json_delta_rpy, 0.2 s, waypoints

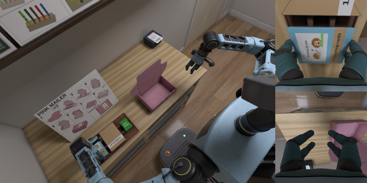R 390 -264 1001, 8 17 -98, -1 99 17, 34, tips 19 -25 130, 19 25 131, -19 26 131, -19 -25 131. L 464 507 835, 0 0 -100, -100 3 0, 112, tips 18 74 126, 19 -75 125, -19 -75 125, -19 74 126. Base. Camera 177 306 1774, 38 -25 -89, -67 -74 -8

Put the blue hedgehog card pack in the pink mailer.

{"right": {"position": {"x": -0.1, "y": 0.1, "z": 0.1}, "thumb": {"thumb_x": 0.0, "thumb_y": -0.1, "thumb_z": 0.0}, "index": {"index_x": 0.0, "index_y": 0.6, "index_z": -0.5}, "middle": {"middle_x": 0.0, "middle_y": 0.1, "middle_z": -0.4}, "ring": {"ring_x": 0.0, "ring_y": 0.7, "ring_z": 0.3}}, "left": {"position": {"x": 0.1, "y": 0.5, "z": 7.1}, "thumb": {"thumb_x": 0.0, "thumb_y": -27.9, "thumb_z": 8.0}, "index": {"index_x": 0.0, "index_y": 43.7, "index_z": 8.9}, "middle": {"middle_x": 0.0, "middle_y": 43.5, "middle_z": 8.9}, "ring": {"ring_x": 0.0, "ring_y": -41.9, "ring_z": 8.5}}, "base": {"forward": 0.0, "left": -0.1, "turn_left": 0.0}}
